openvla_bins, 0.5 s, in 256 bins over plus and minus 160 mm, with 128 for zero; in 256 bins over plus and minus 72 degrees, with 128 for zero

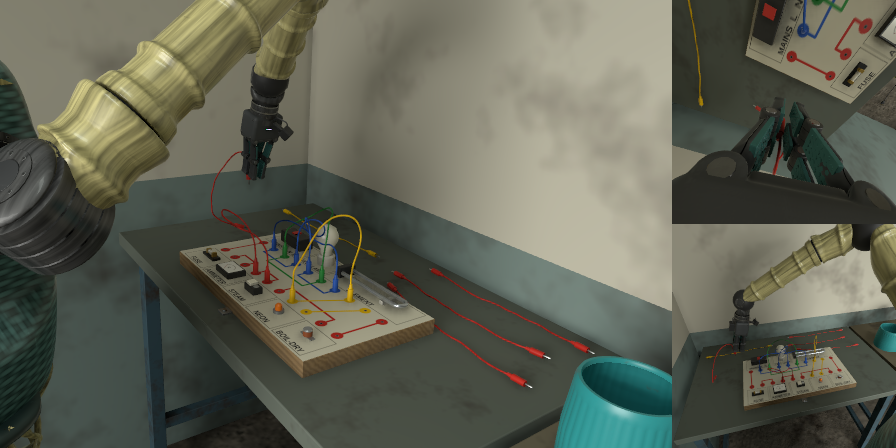R -199 -134 1432, -23 84 50, -74 19 -65, 10. Base. Camera 566, 5 -94 -33

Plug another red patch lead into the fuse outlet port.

123 209 67 132 126 131 0 128 128 128
